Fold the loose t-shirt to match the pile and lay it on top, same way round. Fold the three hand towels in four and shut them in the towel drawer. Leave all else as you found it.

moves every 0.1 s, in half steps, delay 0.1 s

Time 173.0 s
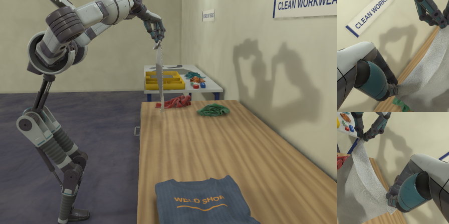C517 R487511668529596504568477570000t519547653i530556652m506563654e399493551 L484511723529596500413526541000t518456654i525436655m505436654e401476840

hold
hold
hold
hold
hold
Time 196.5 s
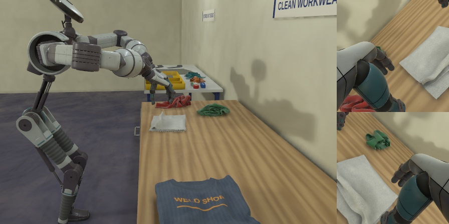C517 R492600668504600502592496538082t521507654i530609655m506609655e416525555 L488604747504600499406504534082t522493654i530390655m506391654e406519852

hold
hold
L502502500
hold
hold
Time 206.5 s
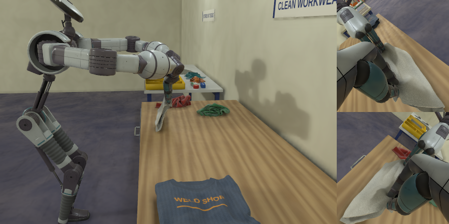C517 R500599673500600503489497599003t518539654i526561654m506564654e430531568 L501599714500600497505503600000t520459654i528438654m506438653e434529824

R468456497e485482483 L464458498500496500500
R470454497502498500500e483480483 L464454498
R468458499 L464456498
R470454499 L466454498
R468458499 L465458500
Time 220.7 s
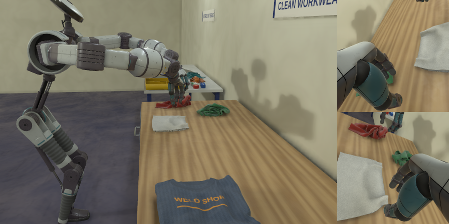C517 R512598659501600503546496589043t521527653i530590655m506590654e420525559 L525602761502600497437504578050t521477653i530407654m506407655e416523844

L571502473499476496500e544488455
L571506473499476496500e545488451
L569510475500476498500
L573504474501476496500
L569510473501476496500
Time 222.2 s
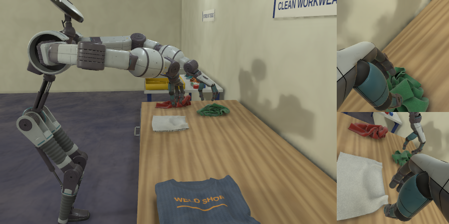C517 R513598659501600503546496589043t521527653i530590655m506590654e420524559 L571617743506600497405507530050t521477653i530407654m506407655e446525801

Le501500494
hold
hold
L502510500
L500520498
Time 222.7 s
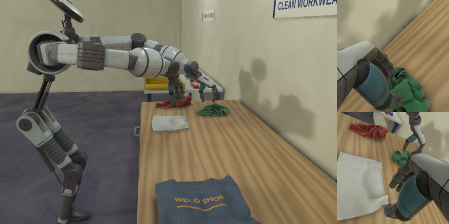C517 R512598659502600503546496589043t521527653i530590655m506590654e420524559 L572618743506600498404507529050t521477653i530407654m506407655e447526799

L500532498
L502532500
L500534500
R500500500 L498532498
L500528498
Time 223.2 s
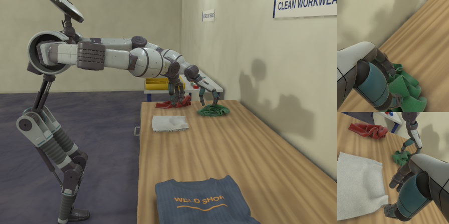C517 R513598659502600503546496589043t521527653i530590655m506590654e420524559 L572626743506600498404507529050t521477653i530407654m506407655e448531797

L500526498
L500516498
hold
hold
hold
Lt500495500i500503500m500504500
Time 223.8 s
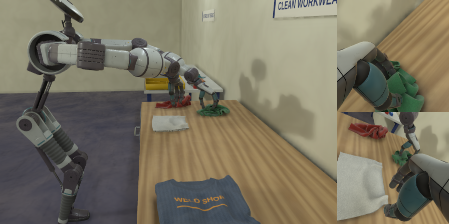C517 R512598659502600503546496589043t521527653i530590655m506590654e420524559 L572630742506600498404507529050t521477653i530407654m506407655e448534796

Lt500494500i500505500m500505500
Lt500494500m500505500
Lt500495500i500504500m500505500
Lt500496500i500504500m500505500
Lt500496500i500504500m500505500
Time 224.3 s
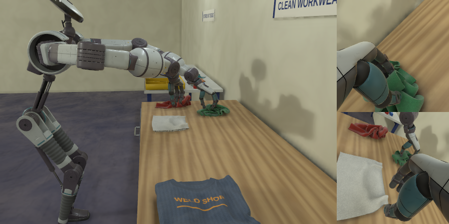C517 R513598659502600503546496589043t521527653i530590655m506590654e420524559 L572630742506600498404507529037t521470653i530413654m506413655e448534796

Lt500496500i500504500m500505500
Lt500496500i500504500m500505500
Lt500496500i500504500m500505500
Lt500495500i500504500m500506500
Lt500495500i500505500m500506500
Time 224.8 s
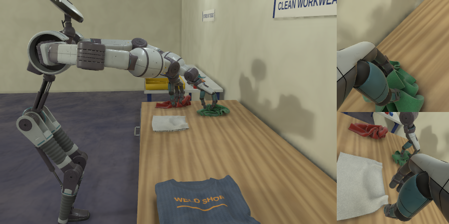C517 R512598659502600503546496589043t521527653i530590655m506590654e420524559 L572630742506600498404507529024t522464653i530419654m506421655e448534796

Lt500495500i500505500m500506500
Lt500495500i500505500m500506500
Lt500495500i500505500m500506500
Lt500494499i500505500m500506499
Lt500493499i500506500m500507499
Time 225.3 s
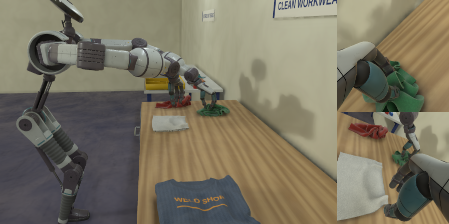C517 R512598659502600503546496589043t521527653i530590655m506590654e420524559 L572630742506600498404507529011t521459654i530425655m506429656e448534796

Lt500493499i500507499m500507499
Lt500498499i500507499m500507499
Li500508499m500503498
Lm500502498
Li500507499
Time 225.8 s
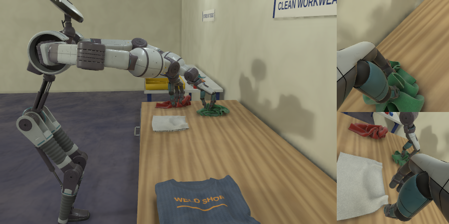C517 R512598659502600503546496589043t521527653i530590655m506590654e420524559 L572630742506600498404507529008t521461654i530432655m506433655e448534796

Li500504499
Lt502486497i499508497m500505498
Lt503476493i499514494m501508496
Lt504469489i499518492m501511495
Li499518492
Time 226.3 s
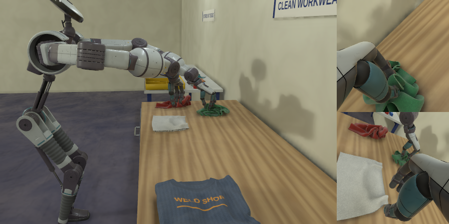C517 R512598659502600503546496589043t521527653i530590655m506590654e420524559 L572630742506600498404507529004t521458654i531435655m506434655e448534796

hold
hold
Li499518492
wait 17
L500488500
L498474500
L496456501e496462510
L496448501
L496442499
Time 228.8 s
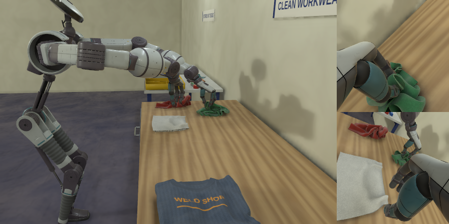C517 R513598659502600503546496589043t521527653i530590655m506590654e420524559 L572626742507600498404507529004t520458654i529434655m506434655e448530797

L494444499
L496442499
L496440501e494460511
L494444499
L496444499
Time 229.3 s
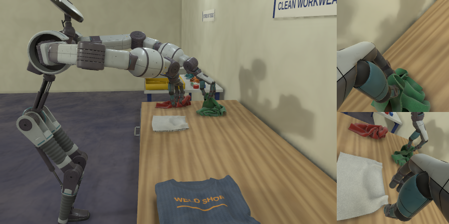C517 R513598659502600503546496589043t521527653i530590655m506590654e420524559 L570611742507600498404507529004t520458654i529434655m506434655e446521801

L496454499
L498464500
L498482502
hold
hold
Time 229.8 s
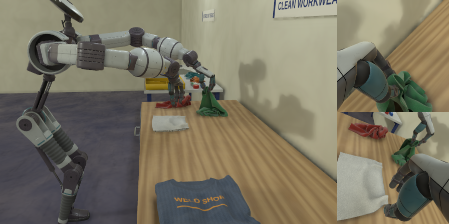C517 R512598659502600503546496589043t521527653i530590655m506590654e420524559 L570600742507600498404507529004t520458654i529434655m506434655e445515803

hold
hold
hold
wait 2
R499498496 L500486500500500498500
R497494491500502500500 L498472500500502498500
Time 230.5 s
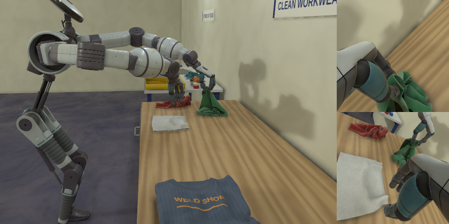C517 R512598659502600503546496589043t521527653i530590655m506590654e420524559 L569600742506600498404507529004t520458654i529434655m506434655e445515803

R496488487502504498500 L496456501498506498500e492476511
R494486485502506498500 L492448501498508498500e489478516
R495486481502506498500 L491434503498510498500e486478522
R493484479500506500500 L491428503498510498500e484478524
R493484479500508500500 L491424505499512496500e484478526
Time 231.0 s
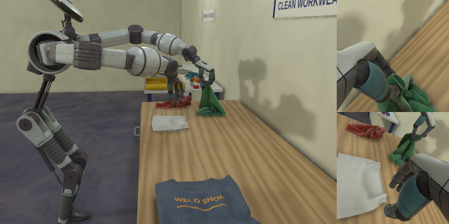C517 R512595656503600505549495587043t521527653i530590655m506590654e416524556 L568589742509600497406509533004t520458654i529434655m506434655e442510807

R494480477502508498500 L491416503497512495500e482474525
R492480474502508498500 L489416504496512497500e482478523
R494478477502508498500 L490414500498512498500e483480519
R494482477502508500500 L491414503499514496500e485480518
R492486476502508500500 L489420502498514498500
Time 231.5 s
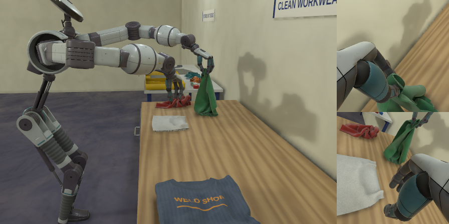C517 R510590650504600506555493583043t521527653i530590655m506590654e410522552 L566567743512599494411513543004t521458654i529434655m506434655e438503813

R494480475502508498500 L489416502496512497500
R494476475502508498500e472490483 L488412502497512495500
R490482476502508498500e474488486 L484418501497516495500
R492482474502508498500e474492486 L482418499496518497500
R494484475502508498500e472502483 L480418499496520497500
